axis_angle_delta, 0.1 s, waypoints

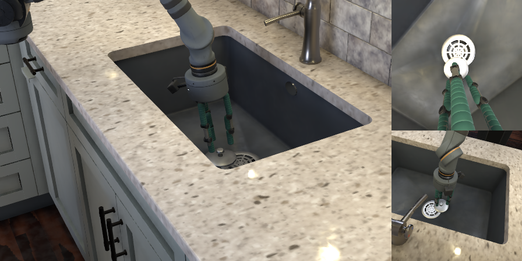R 645 -208 731, 11 -7 -99, -1 -100 7, 48. Camera 0 -1483 1608, 36 78 -51, 90 -44 -5

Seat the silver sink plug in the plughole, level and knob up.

position: 0.2 -0.2 -1.3; rotation: -0.25 -0.96 0.08 0.2
